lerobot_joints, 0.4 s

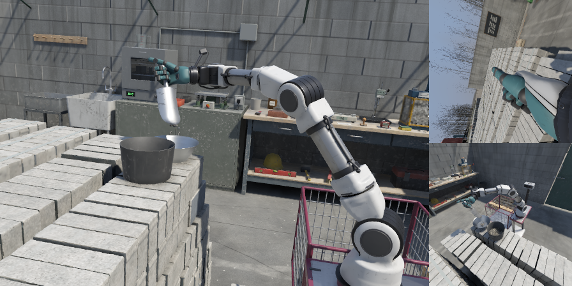R joints 108 33 -25 62 101 67 23, 57 -838 1411, 85 -49 20, -40 -84 -36, 0, tips 70 93 80, 22 41 62, 6 39 53, -12 41 47. Camera 1179 -399 1481, -95 -17 -26, -20 98 7
{"j1.pos": 108.5, "j2.pos": 33.1, "j3.pos": -25.5, "j4.pos": 61.9, "j5.pos": 101.3, "j6.pos": 66.6, "j7.pos": 23.2, "grip.pos": 0, "thumb_x.pos": 69.5, "thumb_y.pos": 92.7, "thumb_z.pos": 79.5, "index_x.pos": 22.1, "index_y.pos": 41.3, "index_z.pos": 62.4, "middle_x.pos": 5.6, "middle_y.pos": 39.4, "middle_z.pos": 53.4, "ring_x.pos": -12.0, "ring_y.pos": 40.8, "ring_z.pos": 46.9}

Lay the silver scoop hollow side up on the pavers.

{"j1.pos": 104.4, "j2.pos": 26.2, "j3.pos": -23.1, "j4.pos": 71.0, "j5.pos": 104.8, "j6.pos": 67.7, "j7.pos": 3.6, "grip.pos": 0, "thumb_x.pos": 64.0, "thumb_y.pos": 95.9, "thumb_z.pos": 79.3, "index_x.pos": 22.2, "index_y.pos": 42.9, "index_z.pos": 59.5, "middle_x.pos": 5.4, "middle_y.pos": 42.6, "middle_z.pos": 53.8, "ring_x.pos": -12.4, "ring_y.pos": 43.0, "ring_z.pos": 46.8}
